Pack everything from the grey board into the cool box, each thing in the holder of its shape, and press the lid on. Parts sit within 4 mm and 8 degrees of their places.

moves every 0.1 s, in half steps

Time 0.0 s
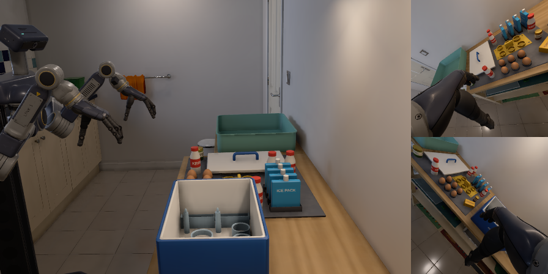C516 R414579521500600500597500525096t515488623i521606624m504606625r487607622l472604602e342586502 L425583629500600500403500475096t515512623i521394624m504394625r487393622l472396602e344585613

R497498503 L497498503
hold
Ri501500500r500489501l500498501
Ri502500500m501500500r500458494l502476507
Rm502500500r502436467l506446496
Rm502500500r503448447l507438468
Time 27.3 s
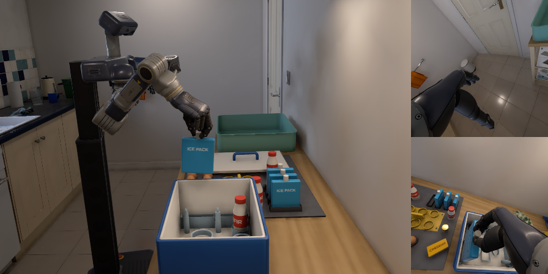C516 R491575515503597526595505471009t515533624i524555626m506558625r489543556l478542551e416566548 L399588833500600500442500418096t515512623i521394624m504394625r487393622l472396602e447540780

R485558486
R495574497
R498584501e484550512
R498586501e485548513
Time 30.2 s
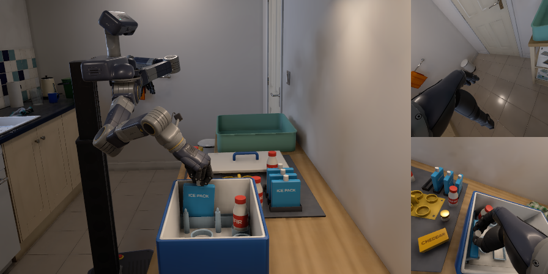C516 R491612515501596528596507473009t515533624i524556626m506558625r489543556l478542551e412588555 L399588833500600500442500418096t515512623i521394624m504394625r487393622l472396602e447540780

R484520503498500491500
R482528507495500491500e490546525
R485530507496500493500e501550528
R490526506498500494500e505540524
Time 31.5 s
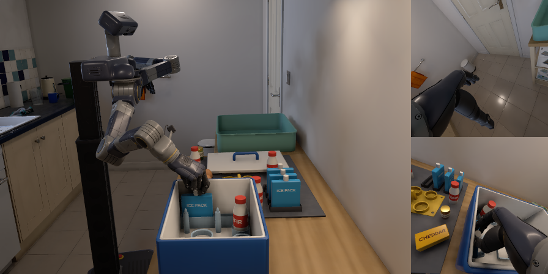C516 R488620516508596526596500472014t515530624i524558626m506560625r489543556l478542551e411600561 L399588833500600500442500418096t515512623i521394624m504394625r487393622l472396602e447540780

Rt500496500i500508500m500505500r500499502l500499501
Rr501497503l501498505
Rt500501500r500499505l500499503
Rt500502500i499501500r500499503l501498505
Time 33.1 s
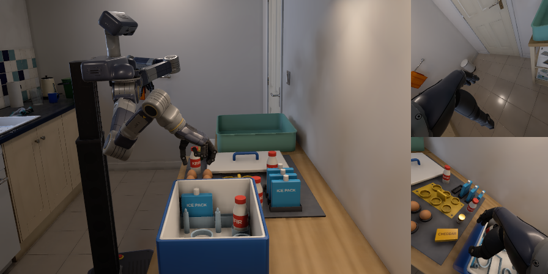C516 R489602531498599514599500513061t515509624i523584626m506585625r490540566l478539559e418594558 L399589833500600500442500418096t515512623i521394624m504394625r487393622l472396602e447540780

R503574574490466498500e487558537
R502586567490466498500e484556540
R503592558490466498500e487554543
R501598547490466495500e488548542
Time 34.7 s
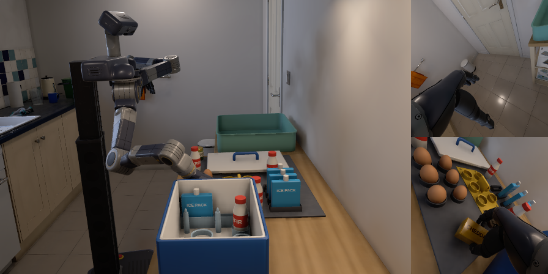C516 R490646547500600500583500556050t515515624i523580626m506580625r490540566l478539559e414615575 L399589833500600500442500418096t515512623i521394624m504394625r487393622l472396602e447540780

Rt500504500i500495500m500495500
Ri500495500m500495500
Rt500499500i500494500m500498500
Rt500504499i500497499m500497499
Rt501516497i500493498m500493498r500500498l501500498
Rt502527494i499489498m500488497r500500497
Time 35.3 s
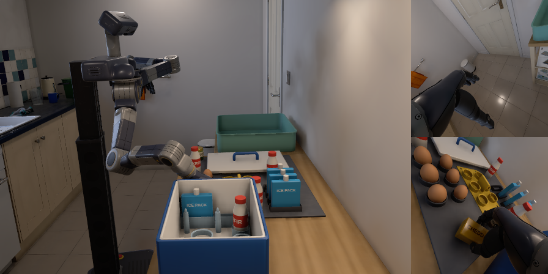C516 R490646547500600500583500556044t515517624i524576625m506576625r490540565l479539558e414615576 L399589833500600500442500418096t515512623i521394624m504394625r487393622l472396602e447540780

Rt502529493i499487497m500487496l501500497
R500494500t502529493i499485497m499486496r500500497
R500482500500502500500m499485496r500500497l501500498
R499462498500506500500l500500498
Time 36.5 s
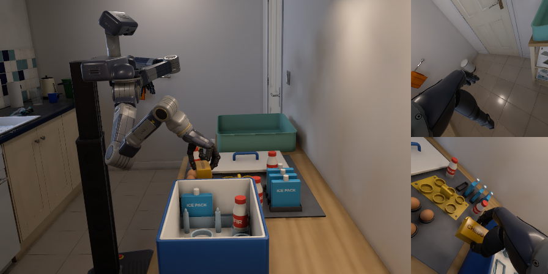C516 R493608541499600500600501507042t515518624i524575625m506575625r490541556l478541551e417606566 L399589833500600500442500418096t515512623i521394624m504394625r487393622l472396602e447540780

R512444468500538500500r499502499l500501499
R514452464500536500500e512468477
R514460458499536498500e511470480
R515466456499538498500e514472483
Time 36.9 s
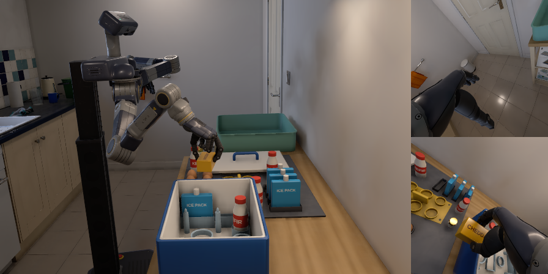C516 R496600534499600500599501483042t515518624i524575625m506575625r490543556l478542550e420599561 L399588833500600500442500418096t515512623i521394624m504394625r487393622l472396602e447540780

R513474451500538500500
R512482450500538500500
R510490444499538498500
R509498440499536498500
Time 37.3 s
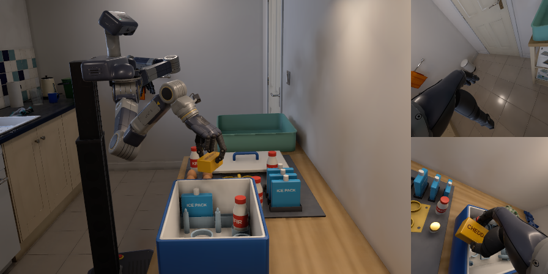C516 R500596521500600501588501452042t515518624i523575625m506575625r490543556l478542550e423594559 L399589833500600500442500418096t515512623i521394624m504394625r487393622l472396602e447540780

R505506435500536500500
R502512432498536501500
R497522423497536500500e508486493
R490530416499538498500e503488495
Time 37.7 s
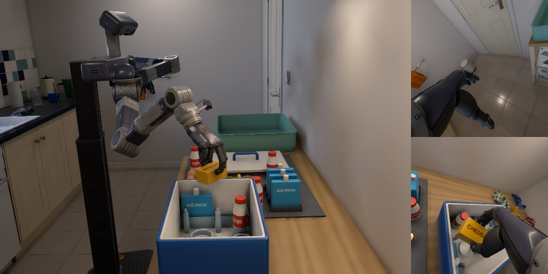C516 R501599508499600501574501433042t515518624i523575625m506575625r490543556l478542550e426591557 L399589833500600500442500418096t515512623i521394624m504394625r487393622l472396602e447540780

R483536417499538498500
R480542425498538501500
R479546433498538501500
R479548442497536500500
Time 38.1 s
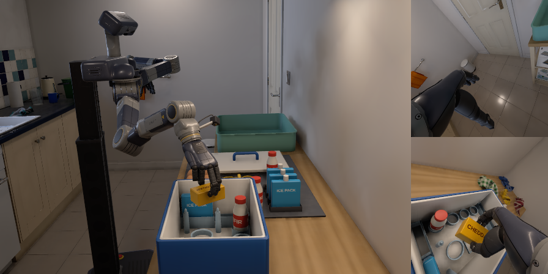C516 R497610489499600501549501413042t515518624i523575625m506575625r490543556l478542550e428589557 L399588833500600500442500418096t515512623i521394624m504394625r487393622l472396602e447540780

R477554449497536500500
R478560456500538500500
R480564465500538500500
R484568472497538500500
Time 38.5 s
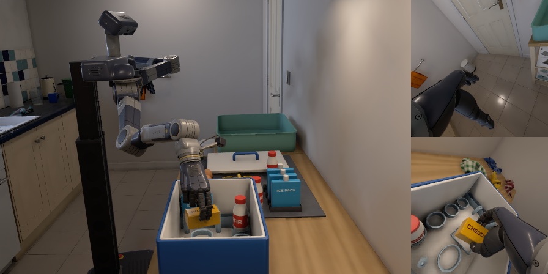C516 R492623480500600501522501403042t515518624i523575625m506575625r490543556l478542550e431590558 L399588833500600500442500418096t515512623i521394624m504394625r487393622l472396602e447540780

R487572482497536500500
R490570488498534501500
R493552495500526500500
R497532500500518500500
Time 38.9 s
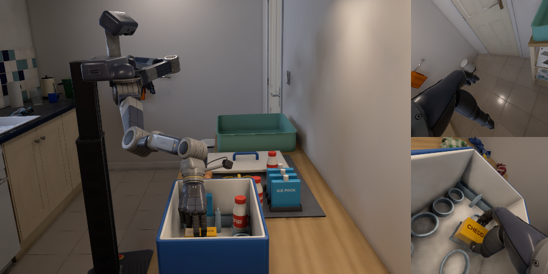C516 R491637477500600501500501400042t515518624i523575625m506575625r490543556l478542550e436592560 L399588833500600500442500418096t515512623i521394624m504394625r487393622l472396602e447540780

R497516500
hold
hold
hold
R495506504e492502499
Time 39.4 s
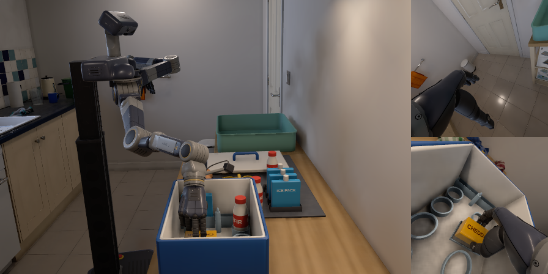C516 R491639477500600501498501400042t515518624i523575625m506575625r490543556l478542550e437591560 L399588833500600500442500418096t515512623i521394624m504394625r487393622l472396602e447540780

R495516507499498498500
R494522505
R497522503
hold
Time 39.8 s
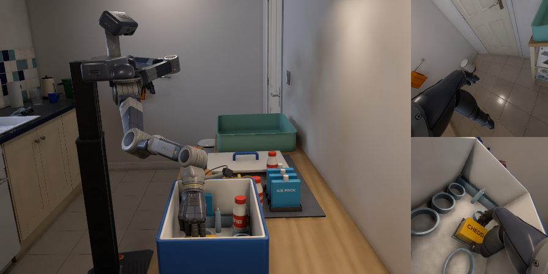C516 R490643478500600500499500400042t515518624i523575625m506575625r490543556l478542550e435593561 L399588833500600500442500418096t515512623i521394624m504394625r487393622l472396602e447540780

R498502501
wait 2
Rt502522495i499489498m500489497
Rt500508499i500496500m500496499
Rt500499500i500501500m500501500
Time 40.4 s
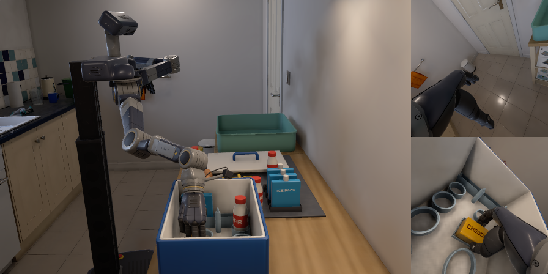C516 R490644478500600500499500400044t515517624i524576626m506576625r490543556l478542550e436594561 L399588833500600500442500418096t515512623i521394624m504394625r487393622l472396602e447540780

Rt500498500i500502500m500502500
Rt500497500i500503500m500503500
Rt500496500i500504500m500504500
Rt500495500i500505500m500505500r500498504l501498504
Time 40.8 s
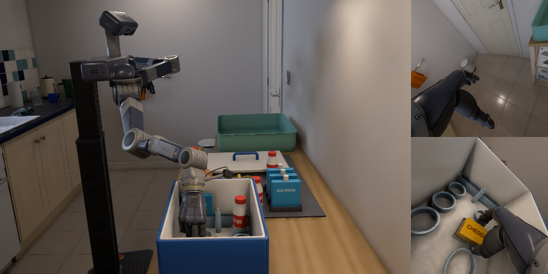C516 R491644478500600500499500400051t515513624i524580626m506580625r490543556l478542551e436594561 L399588833500600500442500418096t515512623i521394624m504394625r487393622l472396602e447540780

Rt500497500i500503500m500503500r500499504l501497504
Rr500498507l500499504
Rr500500504l500499502
R498496501r500500504l500500502
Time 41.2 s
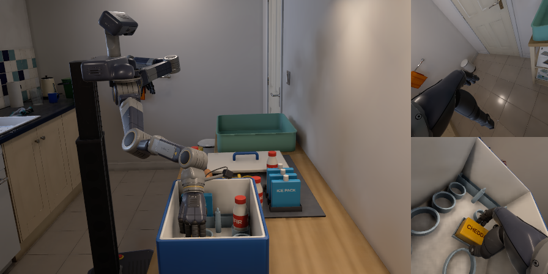C516 R491644478500600500499500400056t515511624i524582626m506582625r490541562l478540555e436594561 L399588833500600500442500418096t515512623i521394624m504394625r487393622l472396602e447540780

R498478501r500500502
R497458500500498500500t500496500i500504500m500504500r500500502l501500502
R496448501500486500500t500495500i500505500m500505500r500500502
R498446504500472500500m500505500l501500502
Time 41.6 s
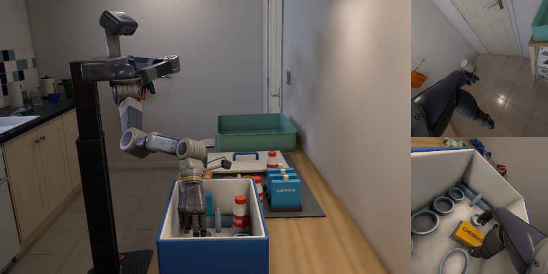C516 R491637478500600500503500400062t515508624i524585626m506585625r490541565l479539557e434593560 L399588833500600500442500418096t515512623i521394624m504394625r487393622l472396602e447540780

R499448508500462500500r500499501l500500502
R498448513500458500500i500501500r500499501
R500450518500458500500
R501452523502458499500e475496493
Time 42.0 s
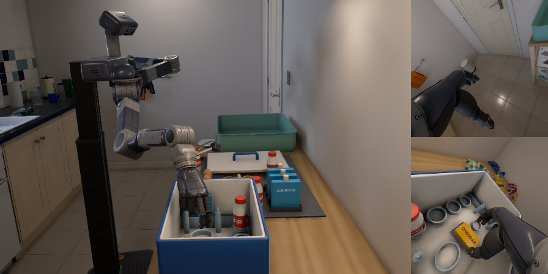C516 R491624481500600500536500407066t515506624i524587626m506587625r490540566l478539559e428593559 L399588833500600500442500418096t515512623i521394624m504394625r487393622l472396602e447540780

R502454530502456499500e475496493
R503456534500456500500e478498496
R503460540500458500500
R504462547500458500500
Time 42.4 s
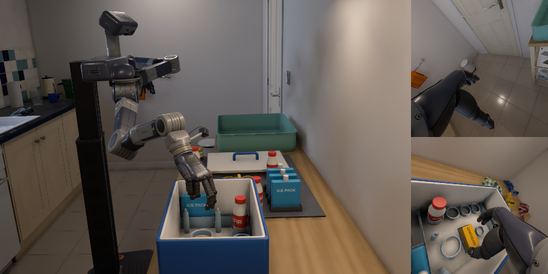C516 R492615489500600500564500423066t515506624i524587626m506587625r490540566l478539559e423593558 L399588833500600500442500418096t515512623i521394624m504394625r487393622l472396602e447540780

R503466556500458500500
R504470563502458499500
R506474571503458500500
R507478578501458502500
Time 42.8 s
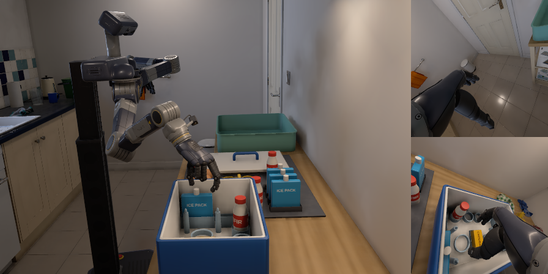C516 R494609503500600499585500448066t515506624i524587626m506587625r490540566l478539559e420595559 L399588833500600500442500418096t515512623i521394624m504394625r487393622l472396602e447540780

R507482587500458500500e488514508
R506486598502458499500e488518510
R505492610503458500500e492524515
R506496617503458500500e497526518
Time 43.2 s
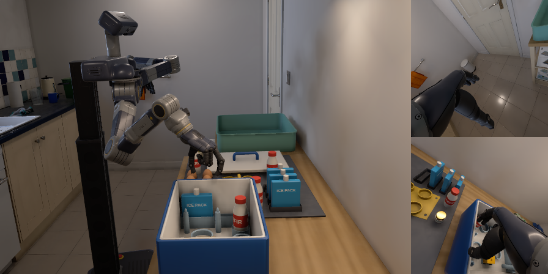C516 R496606525500600499597499477066t515506624i524587626m506587625r490540566l478539559e418600562 L399589833500600500442500418096t515512623i521394624m504394625r487393622l472396602e447540780

R505502622501460502500e498528523
R505506625501462502500e500530524
R502508625503460500500e503528524
R501508623503458500500e507526523
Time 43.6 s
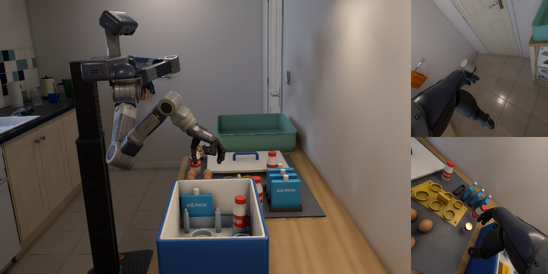C516 R497607552500600499600500508066t515506624i524587626m506587625r490540566l478539559e417606567 L399589833500600500442500418096t515512623i521394624m504394625r487393622l472396602e447540780

R500510625503460500500e508524522
R500512625501462502500e511524522
R498510626501462502500e514520522
R497508625503464500500e517518522
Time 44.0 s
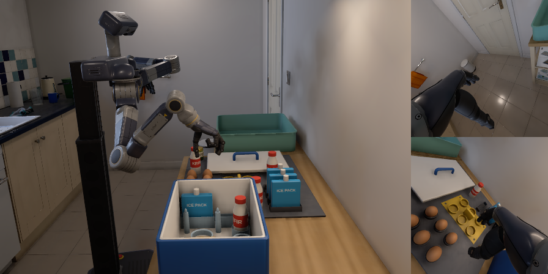C516 R497609576500600499594500533066t515506624i524587626m506587625r490540566l478539559e419612572 L399588833500600500442500418096t515512623i521394624m504394625r487393622l472396602e447540780

R493508623503466500500e518518524
R491510624501466502500e521516521
R491510624501468502500e524512522
R490508623503470500500e528512520
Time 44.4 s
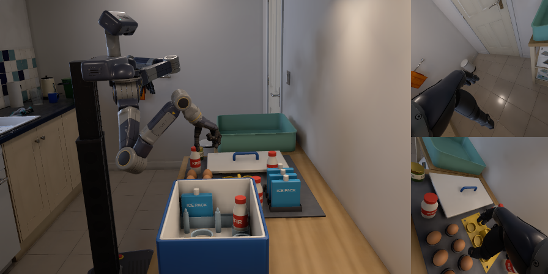C516 R496612606500600499581501558066t515506624i524587626m506587625r490540566l478539559e424615577 L399589833500600500442500418096t515512623i521394624m504394625r487393622l472396602e447540780

R488508621502472499500e531510521
R486508621502474499500e535508520
R484508619500474500500e541504520
R483508621500476500500e548500522
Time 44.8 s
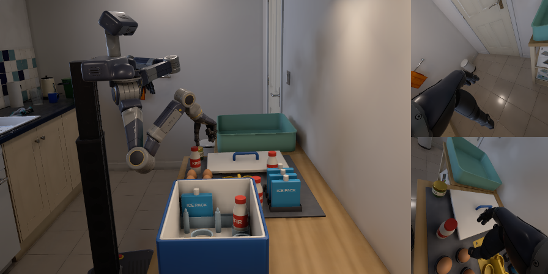C516 R493614633500600499568501573066t515506624i524587626m506587625r490540566l478539559e432616581 L399589833500600500442500418096t515512623i521394624m504394625r487393622l472396602e447540780

R483508621502480499500e551500525
R480510620503484500500e553498531
R479514619503484500500e554496535
R479518619502484499500
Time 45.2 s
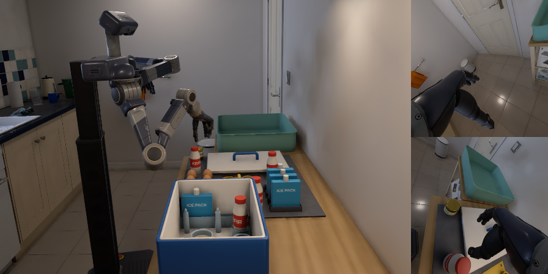C516 R490616657500600499559501581066t515506624i524587626m506587625r490540566l478539559e444616587 L399589833500600500442500418096t515512623i521394624m504394625r487393622l472396602e447540780

R477524617502484499500
R476532613502484499500
R477546605502484499500
R479558592502484499500e514508541
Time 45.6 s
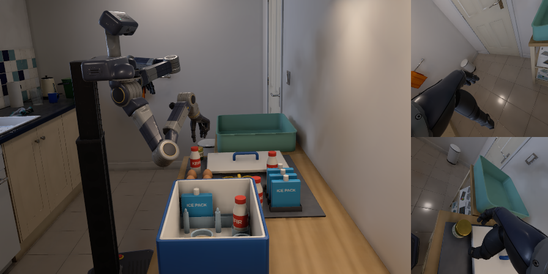C516 R484625684500600499547501588066t515506624i524587626m506588625r490540566l478539559e453616598 L399589833500600500442500418096t515512623i521394624m504394625r487393622l472396602e447540780

R484558558502486499500
R494548524503490500500
R498526504
R500508497
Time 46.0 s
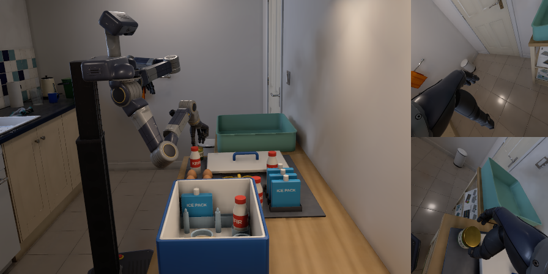C516 R483633690500600500542500591066t515506624i524587626m506588625r490540566l478539559e452618601 L399589833500600500442500418096t515512623i521394624m504394625r487393622l472396602e447540780

hold
hold
hold
hold
R499500496
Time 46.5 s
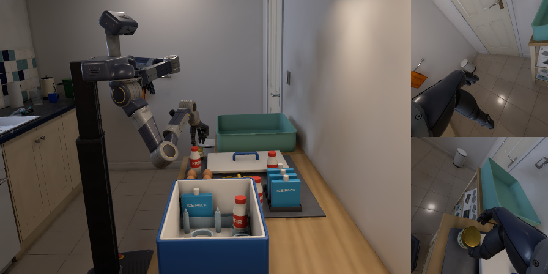C516 R483633690500600500542500591066t515506624i524587626m506588625r490540566l478539559e451618601 L399589833500600500442500418096t515512623i521394624m504394625r487393622l472396602e447540780

R499500493
hold
hold
hold
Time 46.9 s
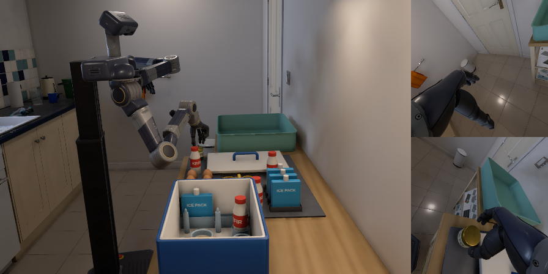C516 R483634690500600500542500591066t515506624i524587626m506588625r490540566l478539559e451618601 L399589833500600500442500418096t515512623i521394624m504394625r487393622l472396602e447540780

R496512498499500498500
R494522500t500504500i500496500m500496500
R496526498t500505500m500495500
R497524497t500505500i500496500m500495500
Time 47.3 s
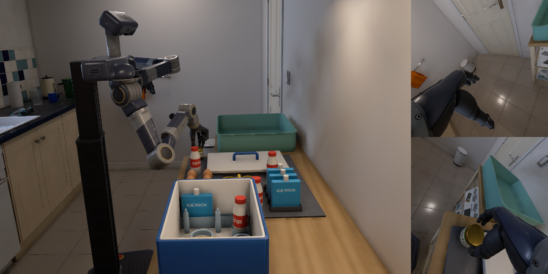C516 R483638690500600500542500591059t515510624i524584626m506584625r490540566l478539559e448620601 L399589833500600500442500418096t515512623i521394624m504394625r487393622l472396602e447540780

R499516498t500505500i500495500m500495500
Rt500504500i500495500m500495500
Rt500504500i500495500m500495500
Rt500499500i500495500m500495500
Ri500495500m500495500
